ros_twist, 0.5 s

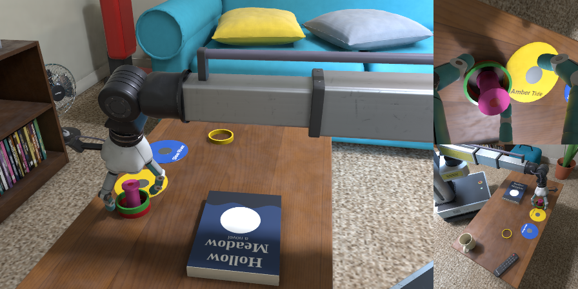R 623 -597 41, 2 -34 -94, -85 -51 17, 89, tips 0 -53 147, 46 26 146, -45 26 147. Camera 784 66 497, -43 -76 -49, -86 51 -3

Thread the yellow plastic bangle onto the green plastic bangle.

twist: {linear: {x: 0.000, y: 0.000, z: 0.104}, angular: {x: -0.01, y: 0.00, z: 0.00}}
gripper: {position: 0.090}
thumb: {thumb_x: 0.000, thumb_y: 0.000, thumb_z: 0.000}
index: {index_x: 0.000, index_y: 0.000, index_z: 0.000}
middle: {middle_x: 0.000, middle_y: 0.000, middle_z: 0.000}
